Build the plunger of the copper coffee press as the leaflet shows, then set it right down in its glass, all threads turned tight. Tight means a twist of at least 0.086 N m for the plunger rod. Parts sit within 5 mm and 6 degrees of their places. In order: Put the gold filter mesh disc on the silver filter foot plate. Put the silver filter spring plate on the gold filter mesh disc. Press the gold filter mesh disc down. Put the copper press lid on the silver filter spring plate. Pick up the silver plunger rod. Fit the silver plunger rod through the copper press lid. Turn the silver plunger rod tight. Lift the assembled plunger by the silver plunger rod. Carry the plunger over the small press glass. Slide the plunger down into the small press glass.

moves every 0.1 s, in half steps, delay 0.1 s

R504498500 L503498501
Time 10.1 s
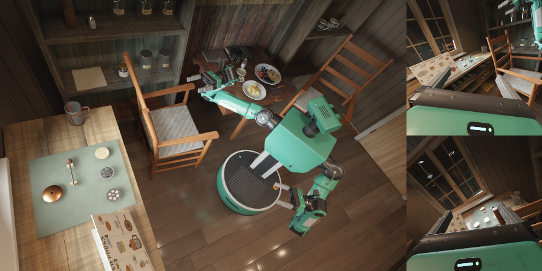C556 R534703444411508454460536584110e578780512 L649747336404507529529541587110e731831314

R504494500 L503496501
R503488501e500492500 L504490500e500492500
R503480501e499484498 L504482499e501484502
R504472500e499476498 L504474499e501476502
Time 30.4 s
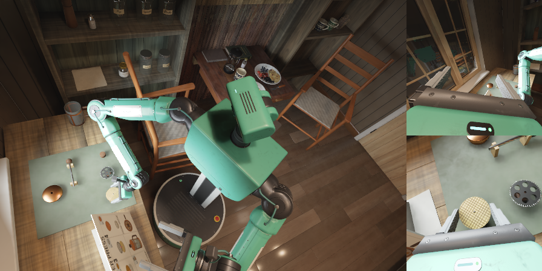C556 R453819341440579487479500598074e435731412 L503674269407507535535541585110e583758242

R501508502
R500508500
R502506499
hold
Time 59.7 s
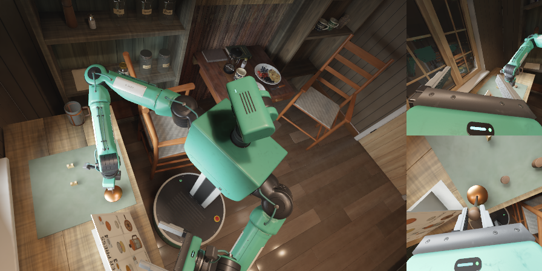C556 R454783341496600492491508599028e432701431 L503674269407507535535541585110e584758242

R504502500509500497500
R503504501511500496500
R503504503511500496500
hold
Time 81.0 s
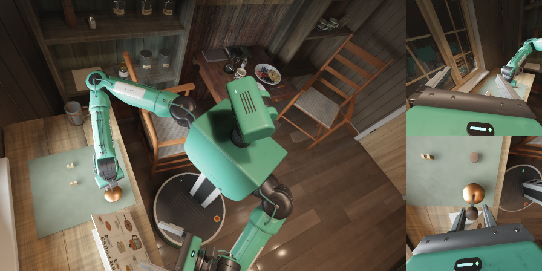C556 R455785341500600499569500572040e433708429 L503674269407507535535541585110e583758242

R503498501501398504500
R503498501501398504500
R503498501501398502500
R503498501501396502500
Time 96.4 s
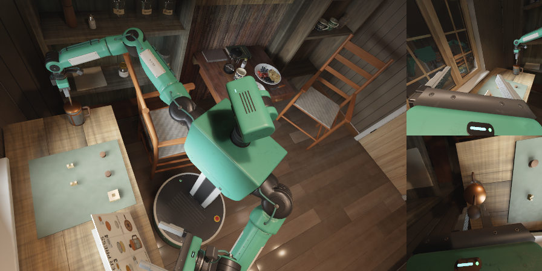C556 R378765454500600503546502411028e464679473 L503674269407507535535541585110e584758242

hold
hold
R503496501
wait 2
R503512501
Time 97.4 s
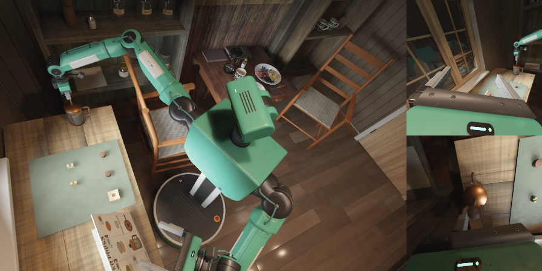C556 R378773455500600502546502411028e462680472 L503674269407507535535541585110e584758242

R504552499
R504544499
R504536500
R504524500
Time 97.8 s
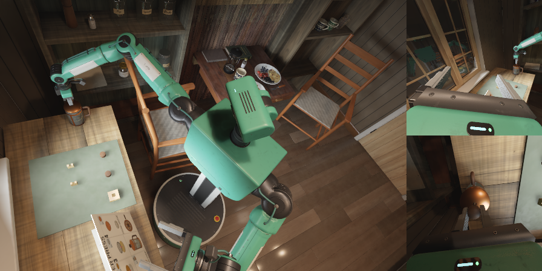C556 R378786455500600503546502411028e458684469 L503674269407507535535541585110e584758242

R503514501
R503512501
R502510499
R504508500
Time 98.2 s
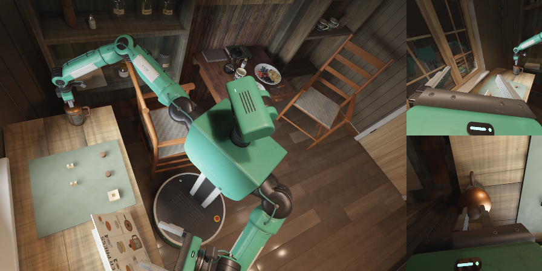C556 R378788454500600503546502411028e457685468 L503674269407507535535541585110e584758242

hold
hold
R501498502500500500500
hold
hold
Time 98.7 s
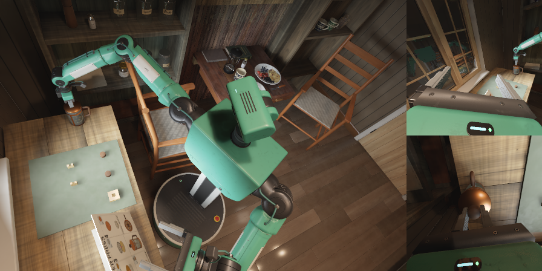C556 R378788455500600502546502411028e457685468 L503675269407507535535541585110e583758242

hold
R504496499
hold
R503496501
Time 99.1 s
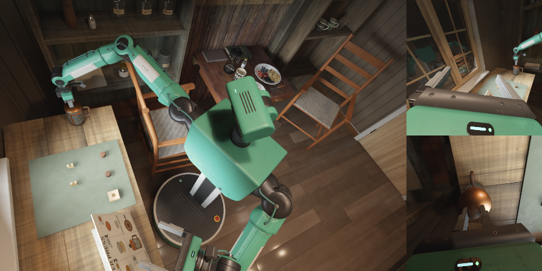C556 R378788455500600502546502411028e457685468 L503674269407507535535541585110e584758242

hold
hold
R502496499500500500537
hold
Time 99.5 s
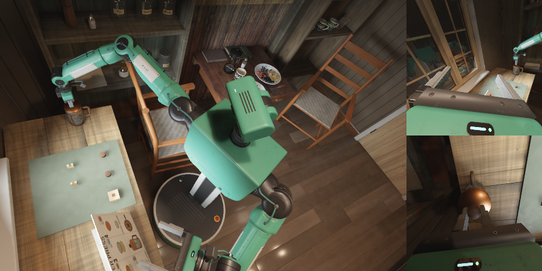C556 R378788455500600502546502411031e457685468 L503674269407507535535541585110e584758242

hold
hold
R504492500
R506484500
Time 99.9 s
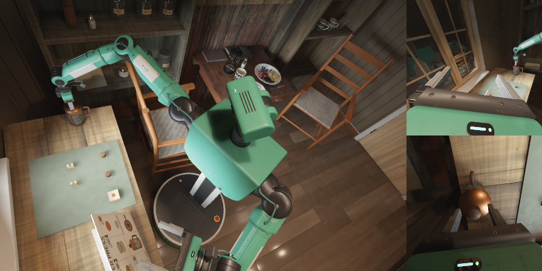C556 R378788455500600502546502411065e457685468 L503674269407507535535541585110e584758242

R506464500
R508440499501500504500
R513432500504500511515
R519436495508500523500
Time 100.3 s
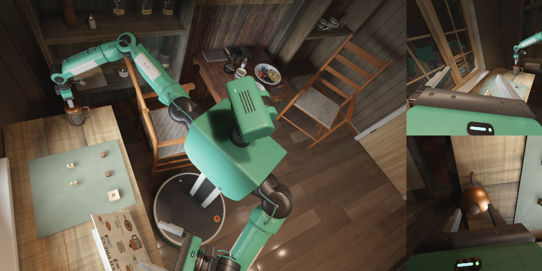C556 R379781454499600503546503411065e460682470 L503674269407507535535541585110e584758242

R525448493510500528500
R526458490512500532500
R524470489510500528500
R518478491508500521500
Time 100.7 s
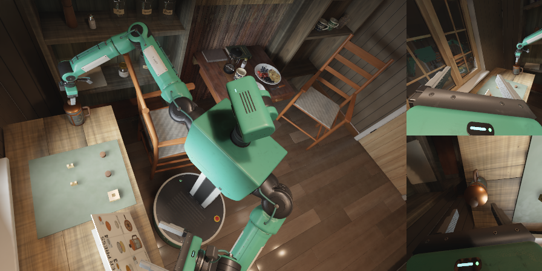C556 R384769453477596512544522413080e473669477 L503674269407507535535541585110e584758242

R511486496505500513500
hold
R504498500
hold
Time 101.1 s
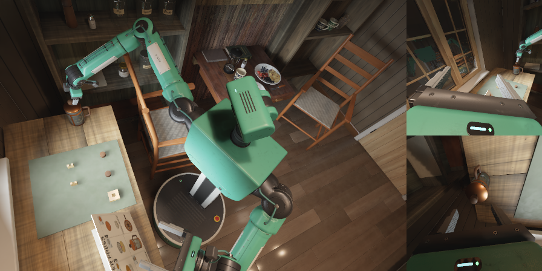C556 R385767452469594515542528413080e475667478 L503674269407507535535541585110e584758242

hold
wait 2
R504496499
hold
hold
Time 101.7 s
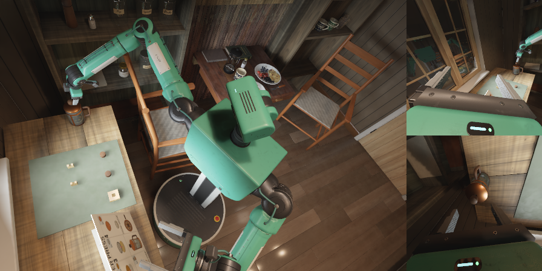C556 R385767452469594515542528413080e475667478 L503674269407507535535541585110e584758242

hold
hold
hold
hold
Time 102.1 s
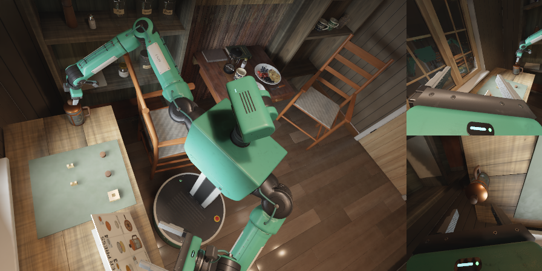C556 R385767452469594515542528413080e475667478 L503674269407507535535541585110e584758242

hold
hold
hold
hold
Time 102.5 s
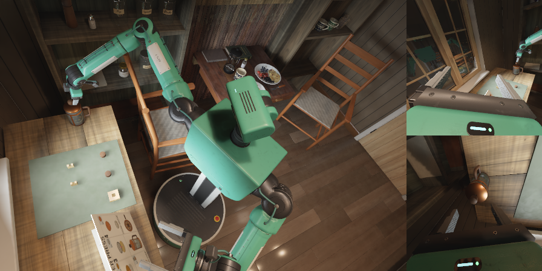C556 R385767452469594515542528413080e475667478 L503674269407507535535541585110e584758242

done
